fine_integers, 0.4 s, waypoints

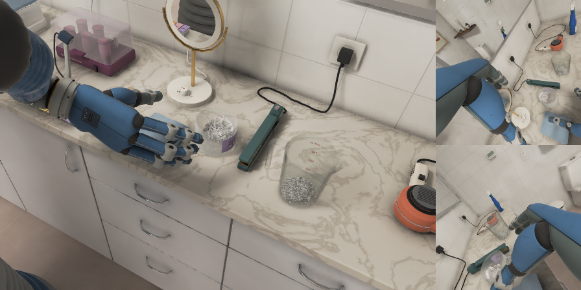R 711 60 151, 87 25 -43, 27 -96 0, 154, tips 26 -18 196, 37 167 198, 7 168 200, -22 169 193. L 705 232 426, 0 0 -100, -100 0 0, 154, tips 26 17 196, 37 -167 198, 7 -168 200, -22 -169 194. Camera 584 -595 742, 25 66 -71, 95 -29 6
71093,5967,15094,-25156,-3429,-15848,15360,2643,-1763,19602,3741,16745,19829,714,16756,19987,-2180,16874,19338,70501,23156,42561,22181,-22194,-25,15360,2644,1729,19639,3710,-16705,19850,709,-16767,19956,-2207,-16856,19366

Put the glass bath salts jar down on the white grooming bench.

69521,5610,16894,-25169,-3499,-15976,15326,2651,-1752,19606,3730,16687,19901,720,16776,19985,-2175,16894,19333,70541,23152,42482,22212,-22211,-18,15360,2644,1729,19639,3710,-16705,19850,709,-16767,19956,-2207,-16856,19366
